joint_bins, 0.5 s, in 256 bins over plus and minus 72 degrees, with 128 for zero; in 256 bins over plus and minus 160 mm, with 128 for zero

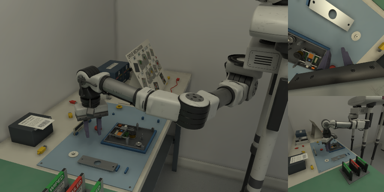R joints -79 93 84 84 87 96 35, 699 348 65, 0 -1 -100, 64 77 -1, 33. Torso joints 601. Base. Camera 192 977 584, 39 -82 -42, -90 -44 3

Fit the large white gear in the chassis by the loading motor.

140 127 132 94 132 124 107 77 128 128 128 128
